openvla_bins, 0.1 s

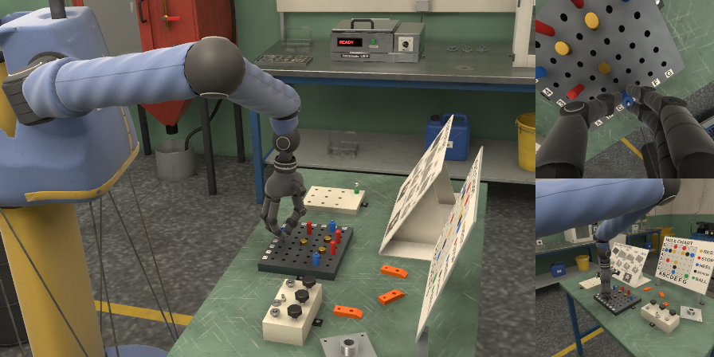R 44 140 1805, -1 93 38, -86 18 -48, 5, tips 0 -14 176, 15 12 178, -15 13 178. Base. Camera 945, -6 -91 -42

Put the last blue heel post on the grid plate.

128 130 129 126 128 129 1 128 128 128 128 128 128 128 128 128 128 128 128
